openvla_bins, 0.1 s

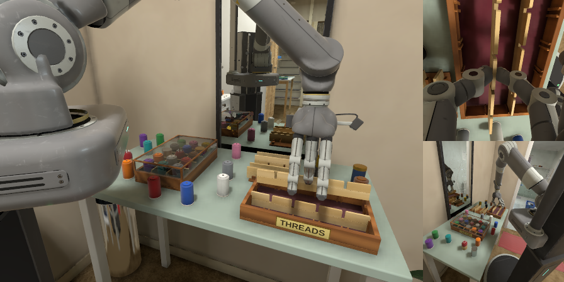R 249 87 603, 0 98 21, -42 19 -89, 0, tips 0 -11 174, 30 95 176, 0 10 177, -30 94 176. Base. Camera 375, -1 -95 -32

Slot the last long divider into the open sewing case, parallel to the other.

129 130 129 128 128 128 0 128 128 128 128 128 128 128 128 128 128 128 128 128 128 128
